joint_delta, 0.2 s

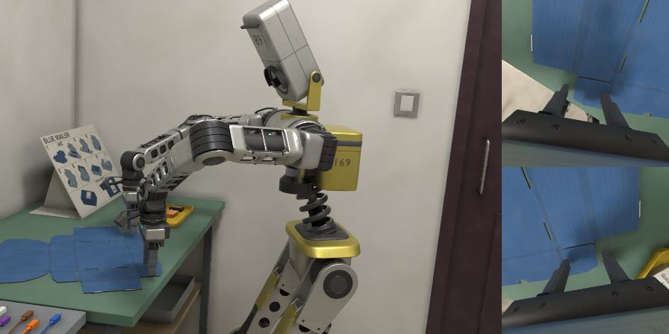R joints 80 41 -99 84 87 -71 34, 489 -210 825, -1 7 -100, 17 -98 -7, 60. L joints 98 27 -126 98 94 -53 76, 435 112 826, 1 -7 -100, 16 -98 7, 60. Torso joints 410. Base. Camera 457 1539 1376, -18 -96 -19, -98 17 7

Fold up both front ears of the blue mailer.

R484488496488490516508500 L459497525481468491506500 T505 B500500500
